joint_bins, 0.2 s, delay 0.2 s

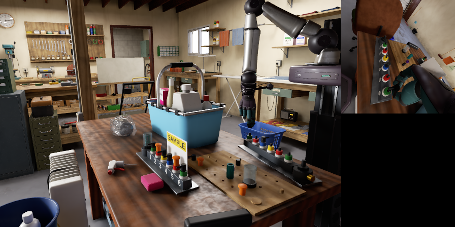R joints 53 59 7 120 -99 -32 4, 340 -132 129, 0 0 -100, 69 72 0, 11, tips 15 33 124, 24 58 126, 6 60 125, -10 43 56, -22 41 51. Torso joints 846. Base. Camera 1165 652 435, -44 -87 -22, -89 45 -3

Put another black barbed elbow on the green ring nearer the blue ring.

131 137 128 124 131 125 124 0 128 128 128 128 128 128 128 128 128 128 128 128 128 128 128 128 128 128 128
